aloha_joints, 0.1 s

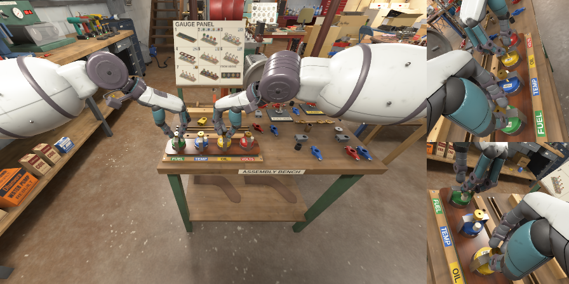R joints 131 50 -93 121 72 -53 33, 686 -42 104, 3 4 -100, 71 70 5, 10, tips 20 43 152, 33 73 154, 8 74 154. L joints 114 57 -72 114 95 -61 -14, 685 133 104, 3 -4 -100, -37 93 -5, 10, tips 22 -42 154, 34 -70 155, 8 -74 155. Torso joints 276. Base. Head 0 43. Camera 261 0 450, 73 0 -68, 0 -100 0
[1.981, 1.002, -1.254, 1.997, 1.663, -1.060, -0.253, 0.08, 0.022, -0.042, 0.154, 0.034, -0.070, 0.155, 0.008, -0.074, 0.155, 2.283, 0.871, -1.624, 2.112, 1.264, -0.932, 0.582, 0.08, 0.020, 0.043, 0.152, 0.033, 0.073, 0.154, 0.008, 0.074, 0.154, 0.276, 0.000, 0.000, 0.000, 0.001, 0.750]

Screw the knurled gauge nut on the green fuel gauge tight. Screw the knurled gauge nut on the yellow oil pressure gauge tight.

[1.923, 0.931, -1.171, 1.877, 1.860, -1.216, -0.647, 0.00, 0.020, -0.054, 0.150, 0.033, -0.066, 0.153, 0.008, -0.068, 0.152, 2.287, 0.830, -1.627, 2.174, 1.042, -1.115, 1.023, 0.00, 0.023, 0.052, 0.150, 0.033, 0.070, 0.153, 0.009, 0.071, 0.153, 0.276, 0.000, 0.000, 0.000, 0.002, 0.751]
